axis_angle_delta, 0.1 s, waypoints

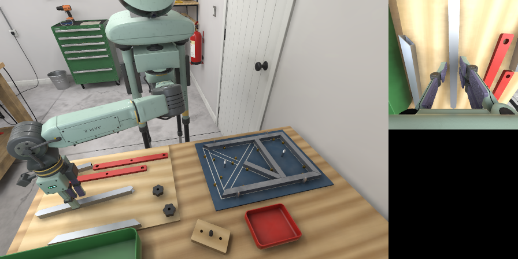R 679 -354 904, 0 0 -100, -100 -3 0, 27. Base. Camera 1090 -78 1428, -75 21 -63, 28 96 -2

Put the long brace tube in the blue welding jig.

position: 0.0 0.0 -1.5; rotation: 0.02 0.06 -1.00 0.2
base: 0.0 0.0 0.0
